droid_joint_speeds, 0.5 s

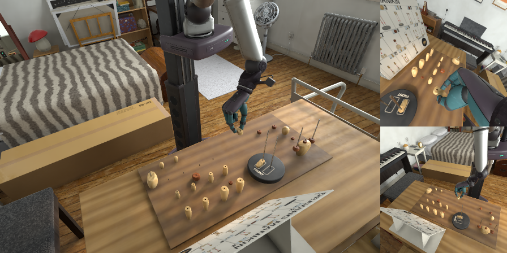R joints 34 55 19 111 85 -51 -1, 441 -241 171, 24 -9 -97, -36 -93 0, 6, tips 15 31 124, 16 61 125, 7 44 67, -10 41 60, -21 40 54. Torso joints 880. Base. Camera 764 -793 721, -55 53 -64, 74 67 -8

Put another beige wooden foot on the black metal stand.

[0.14, -0.16, -0.07, 0.08, -0.85, 0.45, -0.23, 1.00, 0.002, 0.002, -0.001, 0.001, -0.004, -0.002, 0.000, 0.000, 0.000, 0.000, 0.000, 0.000, -0.001, 0.001, -0.002, 0.000, 0.000, 0.000, 0.000]
